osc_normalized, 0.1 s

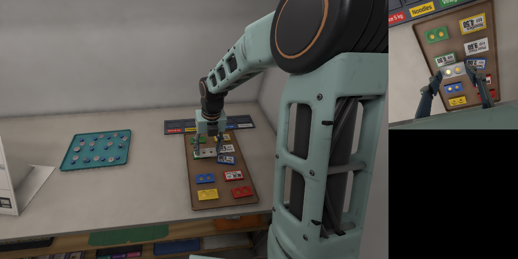R 461 137 75, 1 0 -100, 22 -98 0, 69. Base. Camera 1 144 638, 71 7 -70, 10 -99 0

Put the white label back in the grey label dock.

[0.125, -0.079, 0.010, 0.000, 0.000, 0.000, 0.08, 0.000, 0.000, 0.000]
